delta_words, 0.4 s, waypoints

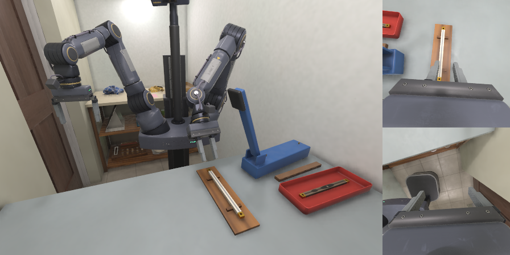R -415 230 599, 0 100 0, -99 0 -17, 110. L 61 336 504, 21 78 -59, -94 0 -33, 34. Base. Camera 445, 0 41 91, 100 1 0

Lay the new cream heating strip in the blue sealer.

R right 0 tipaway 0 L right 26 down 53 near 49 tipnear 1 ccw 1 B500500500
